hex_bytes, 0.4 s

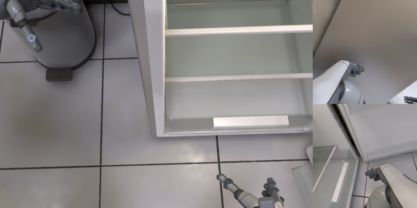R 176 703 51, -19 69 70, 94 34 -8, 96, tips 15 -12 123, 21 106 124, 4 106 125, -13 107 122, -28 104 102. L -219 584 358, 75 28 -59, -62 1 -79, 96, tips 15 12 123, 21 -106 124, 4 -106 125, -13 -107 122, -28 -104 102. Camera 1104, -2 95 30, 100 2 0

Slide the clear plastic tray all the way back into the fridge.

644909C447B479E504000800800800800800800800800800800800800800800800800800800800800800000800800800800800800800800800800800800800800800
